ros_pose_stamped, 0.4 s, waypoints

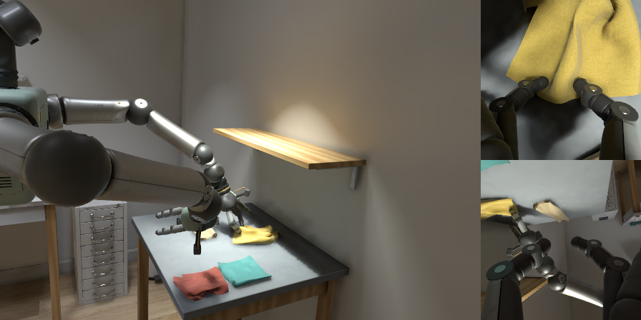R 512 -172 160, 19 80 -57, -97 24 1, 24, tips 0 -22 145, 23 101 131, 0 20 147, -23 103 129. L 762 57 23, 41 -25 -88, -60 -80 -6, 29, tips 0 24 145, 23 -103 129, 0 -22 147, -23 -102 129. Base. Camera 227 -1034 560, 42 88 -22, 91 -41 7
right_pose: {position: {x: 0.5124, y: -0.1716, z: 0.1600}, orientation: {x: -0.546, y: 0.697, z: 0.290, w: 0.362}}
right_gripper: {position: 0.0242}
right_thumb: {thumb_x: 0.0000, thumb_y: -0.0216, thumb_z: 0.1451}
right_index: {index_x: 0.0230, index_y: 0.1009, index_z: 0.1307}
right_middle: {middle_x: 0.0000, middle_y: 0.0203, middle_z: 0.1467}
right_ring: {ring_x: -0.0230, ring_y: 0.1026, ring_z: 0.1290}
left_pose: {position: {x: 0.7622, y: 0.0565, z: 0.0232}, orientation: {x: 0.917, y: -0.315, z: 0.239, w: 0.052}}
left_gripper: {position: 0.0293}
left_thumb: {thumb_x: 0.0000, thumb_y: 0.0245, thumb_z: 0.1449}
left_index: {index_x: 0.0230, index_y: -0.1027, index_z: 0.1291}
left_middle: {middle_x: 0.0000, middle_y: -0.0225, middle_z: 0.1466}
left_ring: {ring_x: -0.0230, ring_y: -0.1025, ring_z: 0.1294}
base: {forward: 0.0000, left: 0.0000, turn_left: 0.000}

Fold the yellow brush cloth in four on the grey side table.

right_gripper: {position: 0.0241}
right_thumb: {thumb_x: 0.0000, thumb_y: -0.0215, thumb_z: 0.1452}
right_index: {index_x: 0.0230, index_y: 0.1032, index_z: 0.1285}
right_middle: {middle_x: 0.0000, middle_y: 0.0204, middle_z: 0.1465}
right_ring: {ring_x: -0.0230, ring_y: 0.1030, ring_z: 0.1287}
left_pose: {position: {x: 0.7623, y: 0.0566, z: 0.0234}, orientation: {x: 0.917, y: -0.315, z: 0.239, w: 0.052}}
left_gripper: {position: 0.0157}
left_thumb: {thumb_x: 0.0000, thumb_y: 0.0171, thumb_z: 0.1449}
left_index: {index_x: 0.0230, index_y: -0.1028, index_z: 0.1294}
left_middle: {middle_x: 0.0000, middle_y: -0.0151, middle_z: 0.1466}
left_ring: {ring_x: -0.0230, ring_y: -0.1024, ring_z: 0.1295}
base: {forward: -0.0001, left: 0.0001, turn_left: 0.000}
